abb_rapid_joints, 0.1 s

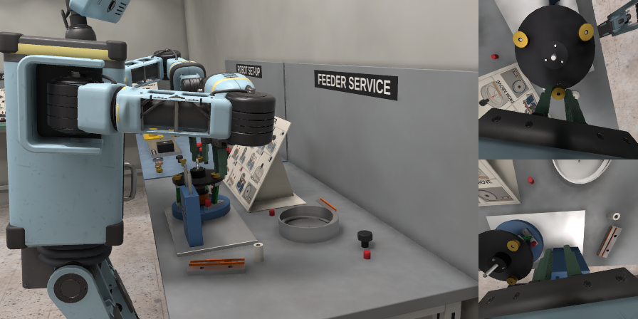R joints 89 22 -84 118 -95 95 86, 321 -40 182, -1 1 -100, 17 -99 -1, 23. L joints 110 45 -108 134 89 -77 142, 300 169 172, 0 0 -100, -81 59 0, 25. Torso joints 515. Base. Camera 101 -1165 494, 23 94 -24, 97 -25 -6
T_ROB_R: MoveAbsJ [89.5,21.9,-84.4,118.2,-95.3,95.4,85.9], vmax, fine, tool0;
T_ROB_R: g_MoveTo 22.8;
T_ROB_L: MoveAbsJ [109.6,44.8,-108.2,133.9,89.1,-77.3,141.8], vmax, fine, tool0;
T_ROB_L: g_MoveTo 25.0;
Set_torso [515.1];
Set_base [0.0,0.0,0.0];

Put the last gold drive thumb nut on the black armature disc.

T_ROB_L: MoveAbsJ [109.0,44.7,-108.6,133.8,88.1,-76.9,142.0], vmax, fine, tool0;
T_ROB_L: g_MoveTo 1.0;
